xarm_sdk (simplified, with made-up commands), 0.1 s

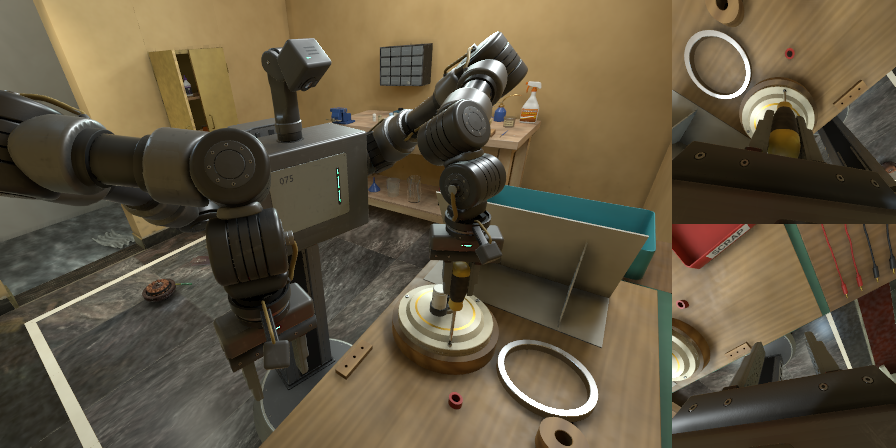R 490 -271 248, 0 0 -100, 0 -100 0, 56. L 510 79 231, 0 1 -100, -71 -70 -1, 29. Base. Camera 787 -345 634, -75 46 -48, 56 83 -7
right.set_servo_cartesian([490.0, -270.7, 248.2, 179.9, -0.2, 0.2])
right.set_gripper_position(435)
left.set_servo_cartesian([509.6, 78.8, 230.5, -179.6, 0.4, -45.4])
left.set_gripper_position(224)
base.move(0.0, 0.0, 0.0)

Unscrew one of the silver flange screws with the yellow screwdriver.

right.set_servo_cartesian([490.5, -270.7, 248.0, 179.9, -0.2, 0.2])
left.set_servo_cartesian([509.2, 78.9, 226.4, -179.5, -0.1, -13.5])
left.set_gripper_position(0)
